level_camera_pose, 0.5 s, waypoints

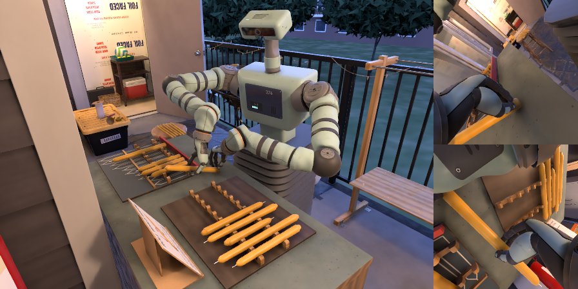R -118 525 891, -67 72 16, 40 54 -74, 15, tips 12 27 104, 18 54 105, 2 54 105. L -24 578 989, -18 98 3, 68 15 -72, 4, tips 14 -33 104, 17 -46 105, 4 -52 105. Base. Camera 1468, -2 44 90, 100 4 0
R470631473433572516540554426015t500500500i500500500m500500500 L494645497482598503568515428004t500500500i500500500m500500500 B500500500

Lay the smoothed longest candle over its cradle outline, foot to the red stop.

R467632476462590477568510427000t503518493i499488496m501493498 L489645502519594472579468447001t499497498i500501499m500504499 B500500501
